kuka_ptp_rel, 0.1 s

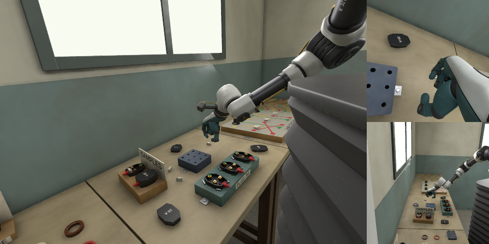R joints -35 55 98 8 -48 90, 283 -554 63, 4 5 -100, 57 -82 -2, 19, tips 17 23 107, 17 71 108, 6 43 74, -10 40 66, -21 39 59. Torso joints 455. Base. Camera 225 148 375, 22 -93 -30, -97 -20 -9

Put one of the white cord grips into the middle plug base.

GRIP(19.7)
SET_base({forward -14.0, left -9.6, turn_left 1.02})
